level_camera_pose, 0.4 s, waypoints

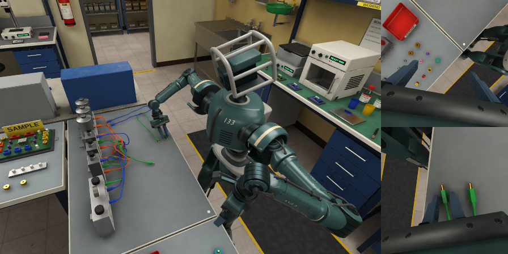R -134 924 1065, 33 86 -38, -76 0 -65, 23. L 140 648 393, -21 97 16, 59 -1 81, 110. Base. Camera 940, 2 62 78, 100 -3 0
R466731516533586462424500435023 L535662348479597516559499581110 B500500500

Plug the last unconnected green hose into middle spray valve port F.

R467732516533587463424501435000
